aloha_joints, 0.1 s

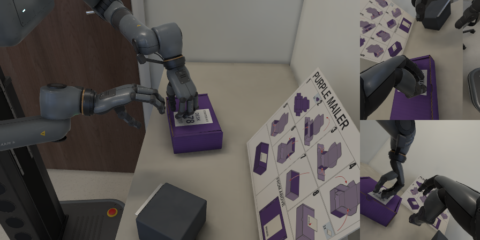R joints -31 39 -42 120 -90 -38 107, 377 -110 948, 67 7 -74, 74 7 67, 70, tips 17 4 123, 27 90 125, 6 90 124, -16 90 121. L joints 28 33 -60 108 35 -67 13, 453 10 870, -14 18 -97, -57 79 23, 17, tips 17 -30 124, 25 -62 124, 6 -64 125, -14 -65 121. Torso joints 770. Base. Camera 444 -754 1394, 2 81 -59, 100 -4 -2
[0.486, 0.584, -1.043, 1.879, 0.619, -1.174, 0.234, 0.18, 0.017, -0.030, 0.124, 0.025, -0.062, 0.124, 0.006, -0.064, 0.125, -0.014, -0.065, 0.121, -0.534, 0.684, -0.737, 2.090, -1.574, -0.666, 1.873, 0.73, 0.017, 0.004, 0.123, 0.027, 0.090, 0.125, 0.006, 0.090, 0.124, -0.016, 0.090, 0.121, 0.770, 0.000, 0.000, 0.000]

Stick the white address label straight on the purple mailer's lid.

[0.478, 0.574, -1.054, 1.853, 0.608, -1.154, 0.229, 0.18, 0.017, -0.030, 0.124, 0.025, -0.063, 0.125, 0.006, -0.065, 0.125, -0.014, -0.065, 0.121, -0.532, 0.682, -0.737, 2.087, -1.573, -0.666, 1.872, 0.73, 0.017, 0.004, 0.123, 0.028, 0.090, 0.125, 0.006, 0.090, 0.125, -0.017, 0.090, 0.121, 0.770, 0.000, 0.000, 0.000]
